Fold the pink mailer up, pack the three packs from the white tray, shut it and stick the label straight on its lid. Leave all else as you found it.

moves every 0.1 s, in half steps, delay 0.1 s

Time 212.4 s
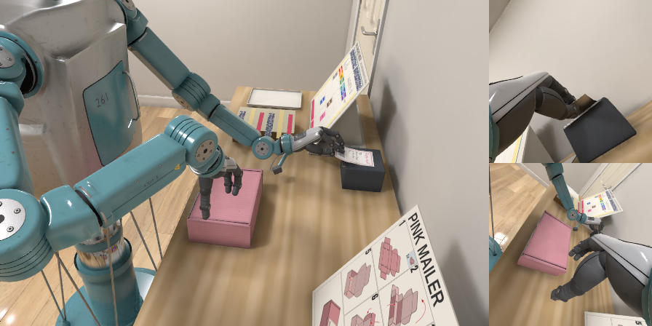C534 R490630407498600497549504587081t515499625i521594625m504594625e429587337 L572646488591538486462593505000t515459624i522450626m504446625e461620526

L492420502500500494500
L484422496
L460434483498500496500
L432452473
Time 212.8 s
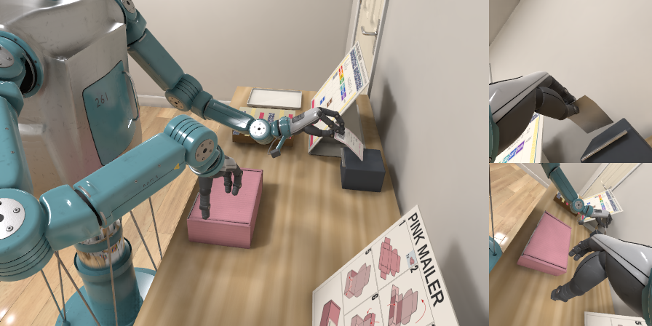C534 R490629407498600497549504587081t515499625i521594625m504594625e429587337 L568630487592535486465594505000t515459624i522450626m504445625e453625531

L414474463
L409490459500502498500e424532493
L407498457e432524501
L405498457e432518499
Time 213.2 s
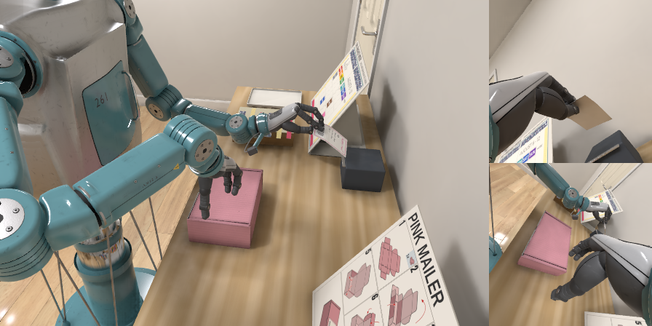C534 R490630407498600497549504587081t515499625i521594625m504594625e429587337 L549627478593535485466594505000t515459624i522450626m504445625e437632530

L405498457e440514505
L405498457e444510507
L405500457498502500500e442508501
L409498459e452504503
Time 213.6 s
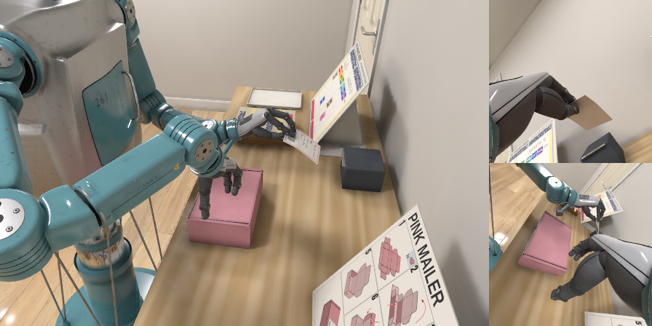C534 R490629407498600497549504587081t515499625i521594625m504594625e429587337 L528626469593535485466594505000t515459624i522450626m504445625e424635530

L416498463e464502508
L434500471e472502502
L466500484
hold
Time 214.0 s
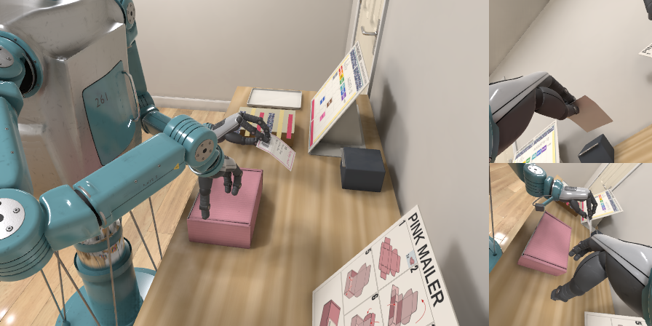C534 R489629407498600497549504587081t515499625i521594625m504594625e429587337 L515626463593534484466594505000t515459624i522450626m504445625e417635530

hold
hold
B499500500
B493502500
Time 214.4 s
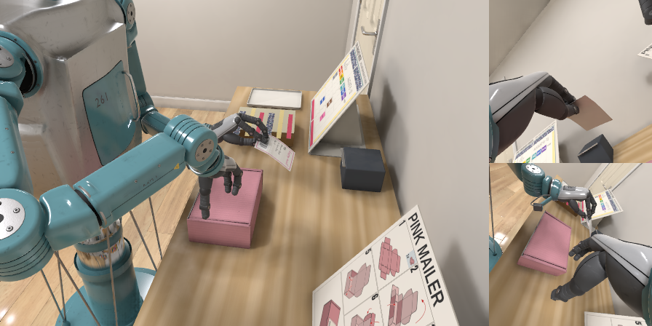C534 R489629407498600497549504587081t515499625i521594625m504594625e429587337 L515626463593534484466594505000t515459624i522450626m504445625e417635530

B480506500
B465511501
B455514501
B454515500
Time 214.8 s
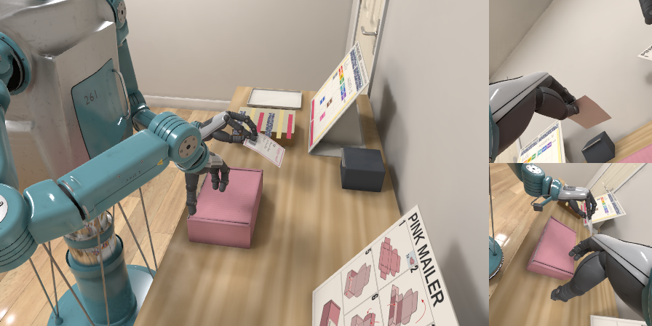C534 R477629413498600497549504587081t515499625i521594625m504594625e416587344 L502626470593534484466594504000t515459624i522450626m504445625e405635537

B460513500
B472509501
B487504500
hold
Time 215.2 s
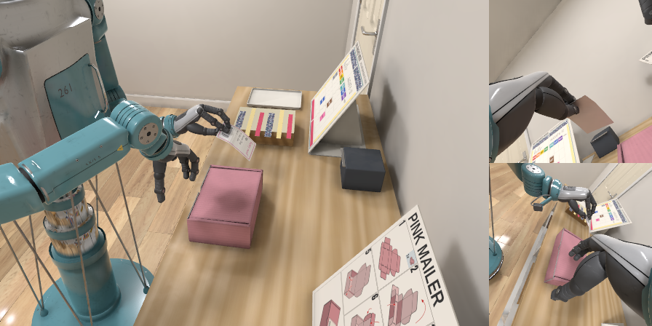C534 R464629420499600497549504587081t515499625i521594625m504594625e404587350 L489626476593534484466594504000t515459624i522450626m504445625e392635543

hold
hold
hold
hold
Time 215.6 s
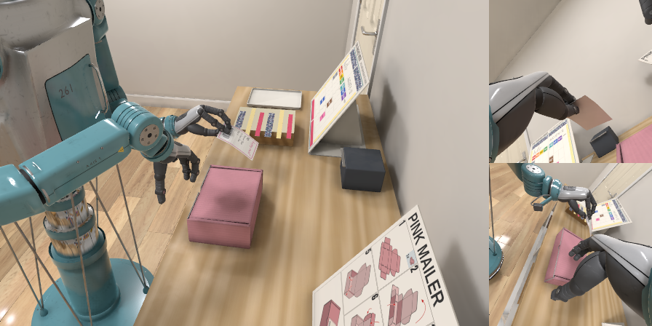C534 R465629419499600497549504587081t515499625i521594625m504594625e405587350 L490626476593534484466594504000t515459624i522450626m504445625e393635543

hold
R526502496498494500500 L494506464
R554504491496488502500 L487512428
R576508487496482502500 L485516404
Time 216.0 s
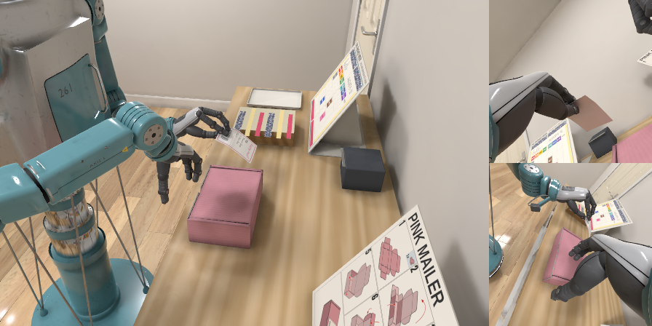C534 R470630418498600495545505589081t515499625i521594625m504594625e409588352 L489627469593534484466594504000t515459624i522450626m504445625e393636537

R584510485496480502500 L485518398
R586508485496480502500 L483516402e523496426
R586506487494482502500 L485514416e533492444
R578506489494482500500 L491510450e526494470
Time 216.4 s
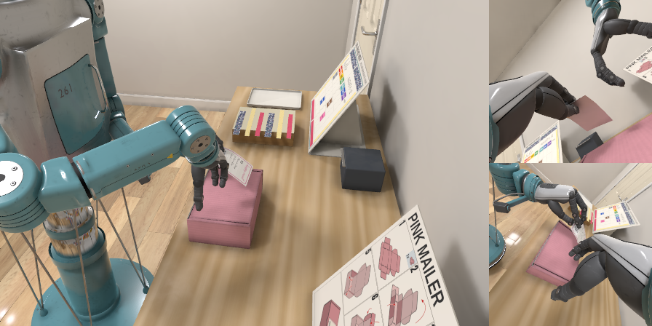C534 R488632415497600492532508594081t515499625i521594625m504594625e422588363 L486630448593534485466594504000t515459624i522450626m504445625e398635522

R566506489496484500500 L496504482
R538504492
hold
hold
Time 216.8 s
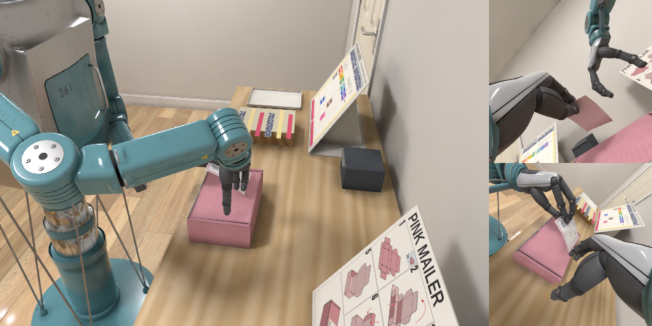C534 R497633414497600491525510596081t515499625i521594625m504594625e430586370 L485631446593534484466594504000t515459624i522450626m504445625e399635520

R500500500498500500500
R500500500
hold
hold
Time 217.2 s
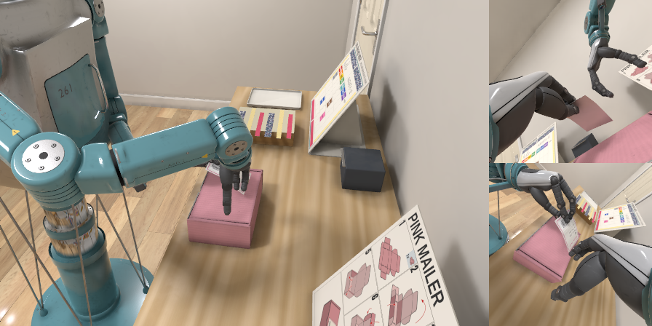C534 R497632413497599490525511596081t515499625i521594625m504594625e430586370 L485631446593534484466594505000t515459624i522450626m504445625e399635520

hold
R502500498
Lt503486495m501504499
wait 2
Le514500506
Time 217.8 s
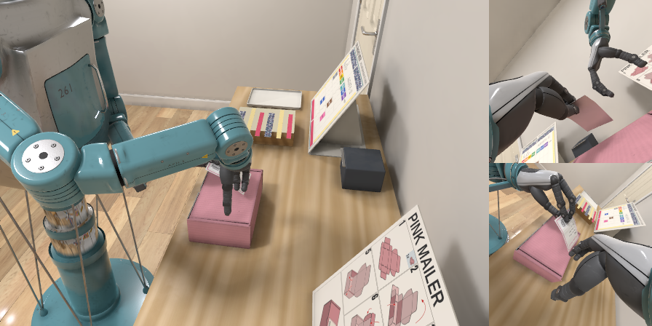C534 R497632413497599490525511596081t515499625i521594625m504594625e430586370 L485631446593534484466594505000t515459624i522450626m504446625e399635520

Le538496516
Le556492523
Le564488523
Le566486519
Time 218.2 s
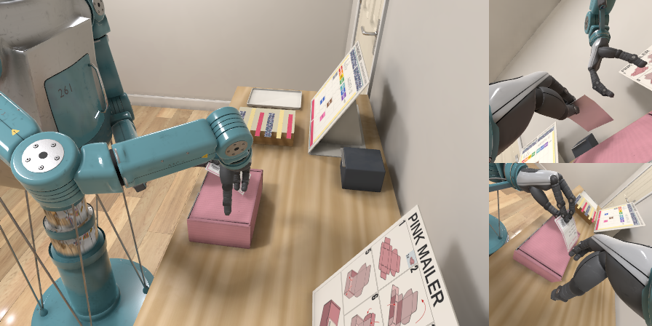C534 R497632413497599490525511596081t515499625i521594625m504594625e430585370 L485631446593534484466594504000t515459624i522450626m505446625e409633525

Le566482515
L502504500496498502500e556482505
L504514500488492504500e530488486
L506520500482488506500
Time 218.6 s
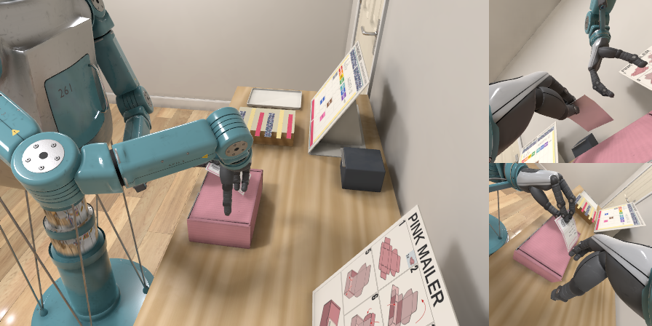C534 R497632413497599490525511596081t515499625i521594625m504594625e430586370 L486632446593534485466594502000t515459624i522450626m505446625e420630525

L506522500480486506500
L504518500484488504500
L502510500490494502500
hold
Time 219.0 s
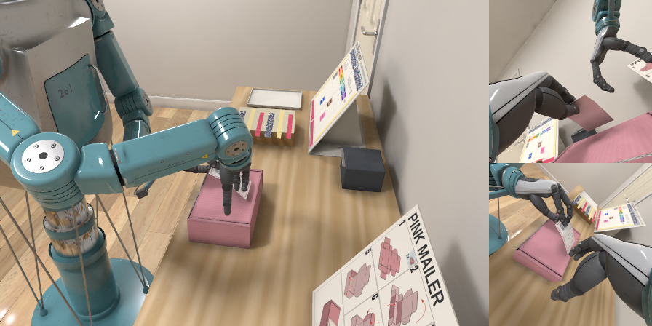C534 R497632413497599490525511596081t515499625i521594625m504594625e430586370 L487636446593535488463592487000t515459624i522450626m505446625e418630520

hold
hold
L500514500502498500500
R500502504 L498528500502496502500e504496488
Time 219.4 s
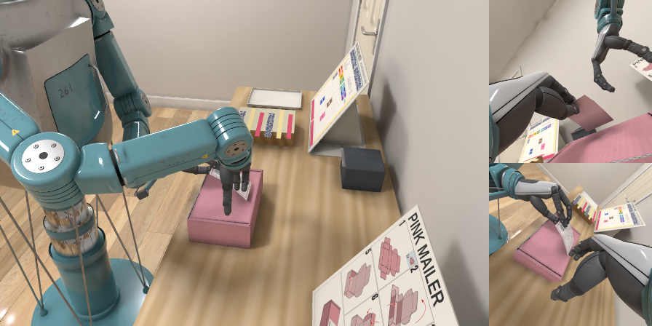C534 R497632413497599490525511596081t515499625i521594625m504594625e430586370 L487636446593536488463592486000t515459624i522450626m505446625e418630519

R504514522500498500500 L494534500502496504500e510494490
R509526544 L492532502502498506500t504486495e504496494
R513534560500496500500 L490530504502500508500
R515536566500494498500 L488528502502500512500
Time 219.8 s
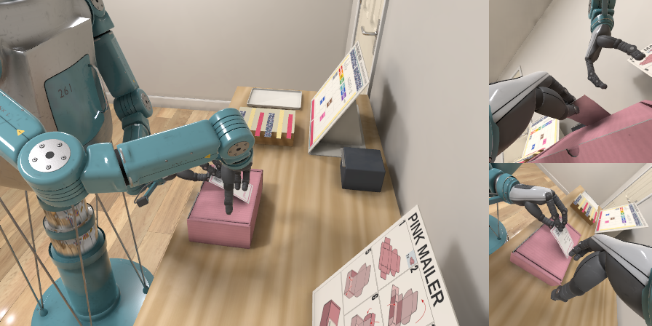C534 R499636419497599490524511597081t515499625i521594625m504594625e433587376 L485643447592538491461591487000t515459624i522450626m505446625e418629518

R513540564 L490526502502500516500
R513540556500496500500 L492522500502500516500
R508538538 L496514500502500510500
R504536518 L498506500
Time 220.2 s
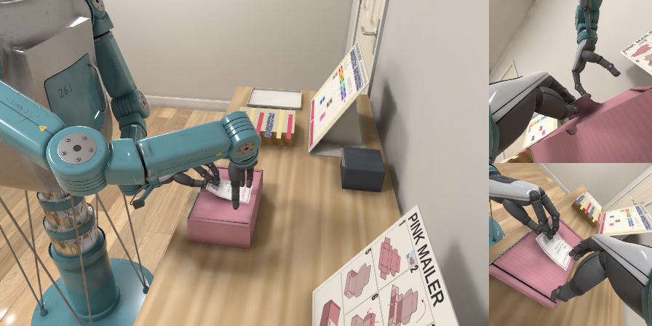C534 R501644432497599490520511597081t515499625i521594625m504594625e436590386 L483649447587548491452587488000t516459624i522450626m505446625e416630518

R502534504
R500528500
R500516500
R498512498m500501501
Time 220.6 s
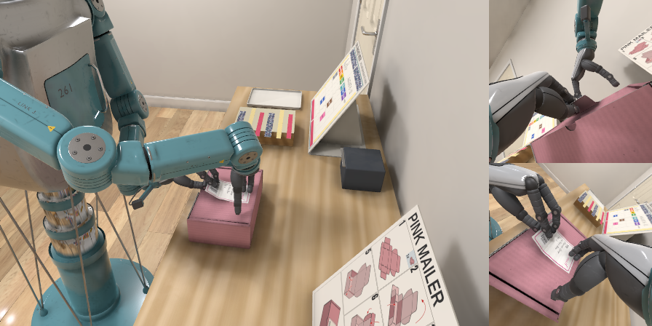C534 R502650433498600490520510597080t515499625i521594625m504593624e436592388 L483649447587548491451586488000t516459624i522450626m505446625e416630518

hold
Rm500502502
Rm500503502
hold
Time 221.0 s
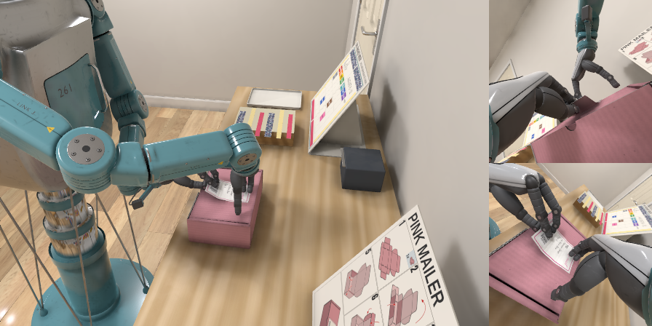C534 R502650434498600491520509598079t515499625i521594625m504592625e436593388 L483649447587548491451586488000t516459624i522450626m505446625e416630518

Lt503489496i499507497m500503499
Rm499504501 L502498500t501496499i500502499m500501500
Lt500501500i500499500m500499500
Rm499505501 L502496500t500502500i500499500m500499500
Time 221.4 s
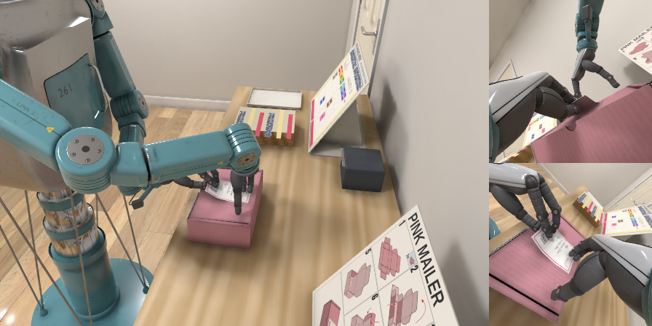C534 R502650434499600491520509598079t515499625i521594625m504593625e436593387 L483649447587548491451586488000t515459624i522449626m505445626e416630518

Lt500502500i500498501m500498500
Rm499506501 L500496500t500503500i500498501m500497500
L500496500t500506500i500493500m500494500
L500496500t500512500i499490500m500489500
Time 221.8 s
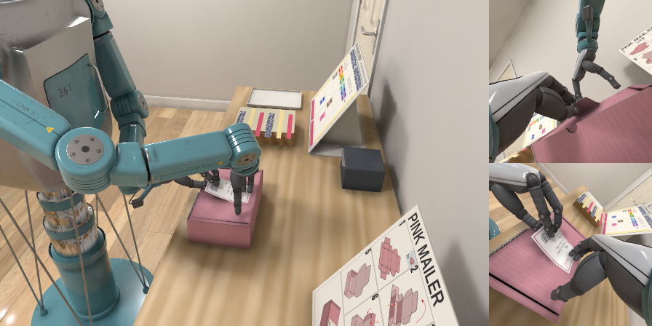C534 R502650433499600491520509598080t515499625i521594625m504593625e436593387 L483648447587548491451586488003t515463625i522446627m504443626e416630519

L500496500t500514499i499491499
Rm499507501 L500496500t501513499i500490500m500495500
L498496500i500495499
Lt501505499
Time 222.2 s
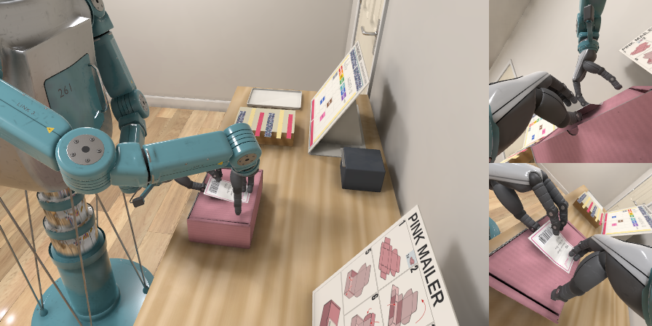C534 R502650433499600492520509598080t515499625i521594625m504593625e436593387 L484647447587548492451586488026t515476624i521436626m504433626e416630519

Rm499508502
Lt501502500
Lt501501500
Lt501499500
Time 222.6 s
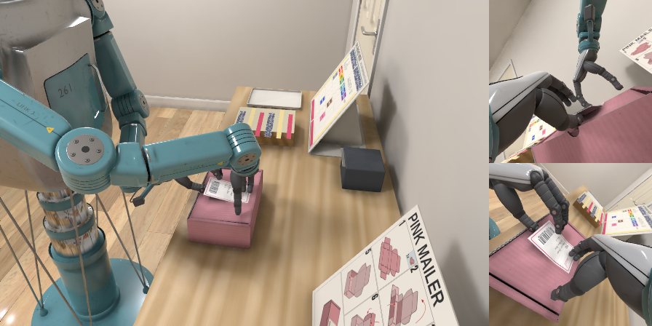C534 R502650433499600492520509598080t515499625i521594625m504593626e436593387 L484647447587548492451587488030t515478623i521434625m504433626e416630519

Rm498509500 L488500500t501498500
L472500502t501497501
L462500508t500496501
L460502511e486508518
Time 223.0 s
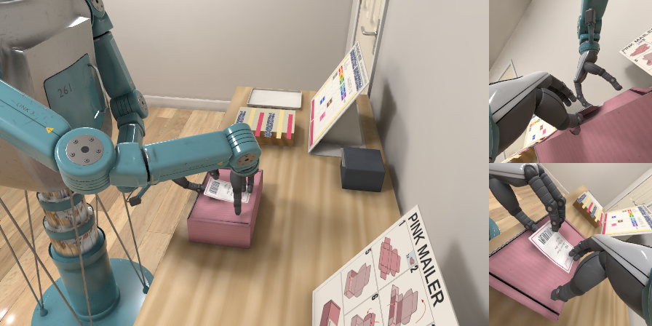C534 R502650433499600492520509598080t515499625i521594625m504594626e436593387 L479647448587548491451586488028t516476624i521434625m504433626e414631521

L470500520504508502500t499497500
Rm499509500 L486494536510518504500
R494512502 L501490550514526506500
R484510504 L511488554516530506500
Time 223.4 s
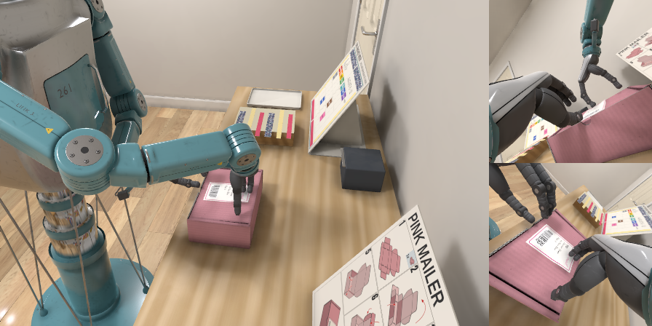C534 R502650433499600491520509598080t515499625i521594625m504594625e436593387 L474646453585551486449586496025t515473624i521434625m504433626e415632534

R472508506 L519488558516530506500
R464508506e484506472 L527486564514528508500e537460608
R460508505m502503501 L533484568510522508500e537452602
R460508503m502499501 L539484571508518510500
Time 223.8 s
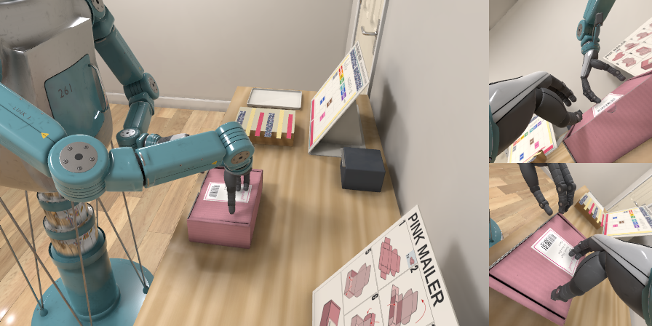C534 R497650434499600491521509597084t515499625i521594625m502602625e432594381 L478643466578557475445582517024t515473624i521434625m504433626e422625557

R460508503m503497501 L541486569504514510500
R460508503m503495501 L539486563504510510500
R460508505m503494501 L529490546502506508500
R460508503m502494500 L516496522
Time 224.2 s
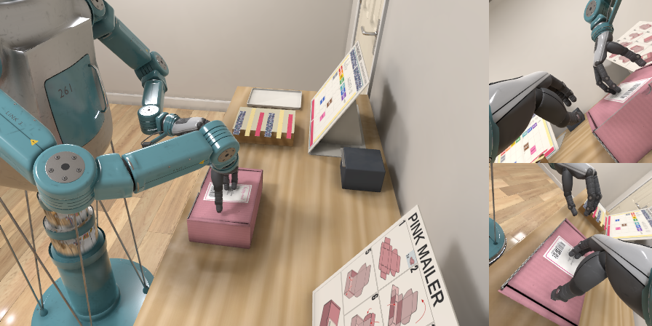C534 R489650436499600491521509597083t515499625i521594625m504600626e428596376 L486640479571564470441577525024t515473624i521434625m504434626e425614572

R464510502m502494500
R470512502m501493500 L500500500
R478512500
Rm501496501
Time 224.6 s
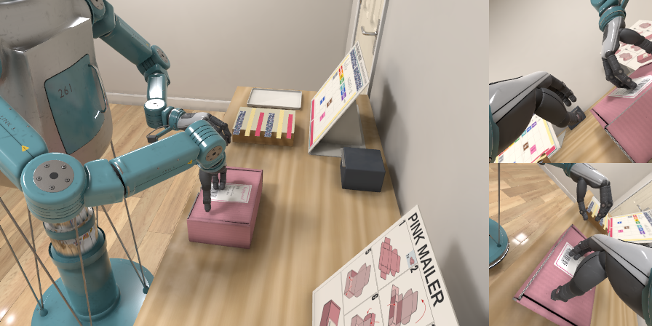C534 R483650437499600491521509597080t515499625i521594625m504594625e425597373 L487640481570564469441576525024t515473624i521434625m504434626e425614573

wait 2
Rm501498501
hold
L502502498
Rm501499501
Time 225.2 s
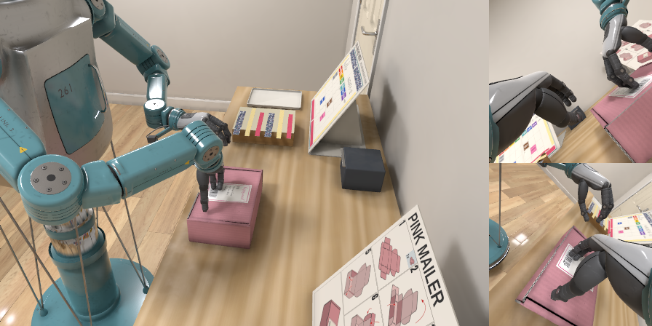C534 R482650437499600491521509597080t515499625i521594625m504594625e425598373 L487640481570564469441576525024t515473624i521434625m504434626e425614572

hold
L502500500
hold
Rm500499501
R494498496 L498492510504502504500t500506500i500494500m500494500
R494474494496502502500m500500502 L496480532506502512500t500511500i500488500m500489500
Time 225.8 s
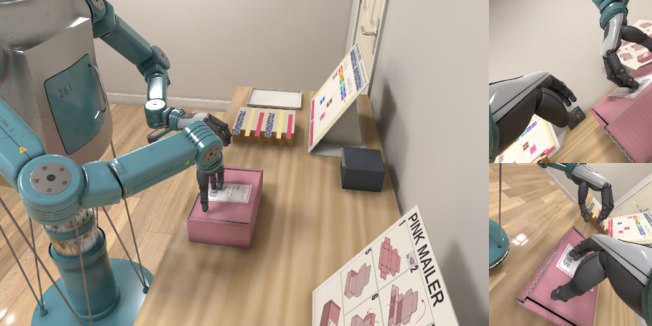C534 R482650437498600491520509597080t515499625i521594625m504594625e425597373 L487640481569565470440576526026t515474624i521433625m504433626e425613573

R494452482498508502500 L493470548508500518500t500516500i500483500m500485500
R493442458502514500500m500501500 L491466554510500520500t500518500i500482500m500483500
R489450432504516498500m500501499 L491464552510500520500m500487500
R487456414506518498500 L491464552510500520500
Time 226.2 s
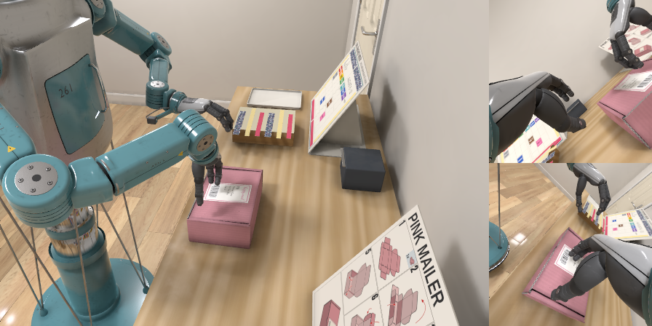C534 R480640428498600492529508595080t515499625i521594625m504594626e421593365 L485633492559576474430565531064t515492624i521413625m504414626e426602584

R485462408508518498500 L493474540508500516500
R485464408508518498500e441470439 L498488520
R487466412508518498500
R489468420506516498500
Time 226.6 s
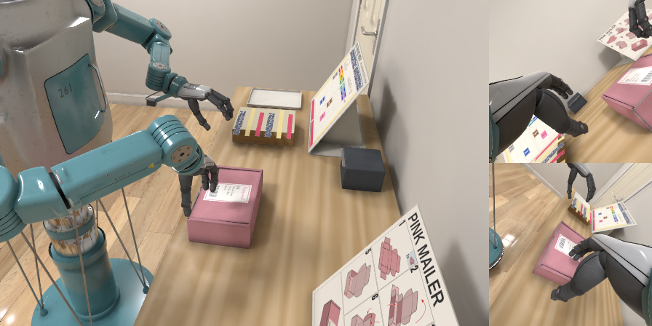C534 R477632410500600498541502591080t515499625i521594625m504595626e409588352 L484630497554581477426559533070t515495624i521411625m504411626e425596589

R491478442504512500500
R494490474502506500500
hold
R500500500
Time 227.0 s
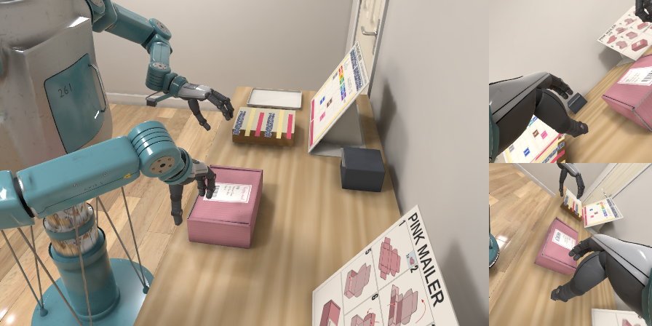C534 R476629402500600500546500589080t515499625i521594625m504595626e404585349 L484630497554581477426559533070t515496624i521411625m504411626e425596589

hold
hold
hold
hold
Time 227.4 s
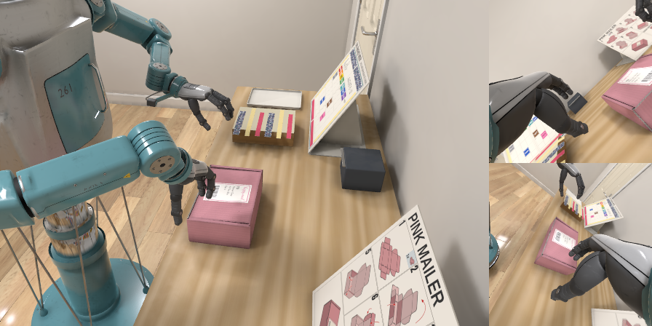C534 R476629402500600500546500589080t515499625i521594625m504595626e404585349 L484630497554581477426559533070t515496624i521411625m504411626e425596589

hold
hold
hold
hold
